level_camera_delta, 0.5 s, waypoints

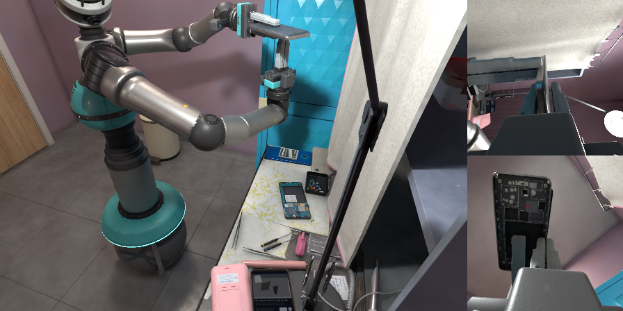R 127 145 718, 0 -100 0, 85 0 53, 1. L 96 133 696, 53 2 -85, 0 -100 -2, 18. Camera 1246, -1 60 80, 100 1 0

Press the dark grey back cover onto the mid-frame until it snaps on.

R500500500501500500499 L514500478501500501499
